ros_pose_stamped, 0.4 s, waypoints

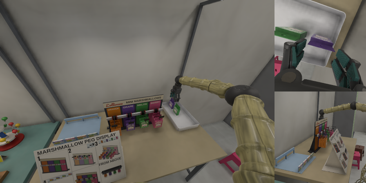R 956 -419 133, 0 0 -100, 98 22 0, 79. Base. Camera 139 -1 760, 84 0 -55, 0 -100 0
pose: {position: {x: 0.9556, y: -0.4194, z: 0.1328}, orientation: {x: 0.625, y: 0.780, z: 0.001, w: 0.000}}
gripper: {position: 0.0791}
base: {forward: 0.0000, left: 0.0000, turn_left: 0.000}

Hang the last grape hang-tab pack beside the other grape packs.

pose: {position: {x: 0.9556, y: -0.4199, z: 0.1071}, orientation: {x: 0.625, y: 0.780, z: 0.001, w: 0.000}}
base: {forward: 0.0001, left: 0.0000, turn_left: 0.000}
